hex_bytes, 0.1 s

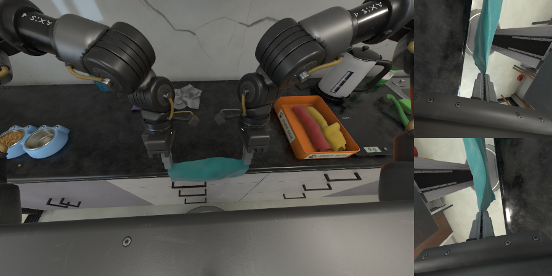R 120 384 179, 2 92 -38, -4 38 92, 2. L -115 386 166, 1 93 -38, 5 -38 -92, 2. Base. Head -3 56. Camera 521, 0 83 56, 100 0 0

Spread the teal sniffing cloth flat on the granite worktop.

8017ED83E8138017FDFD380481283F7E77FE7FFFC6800800800800800
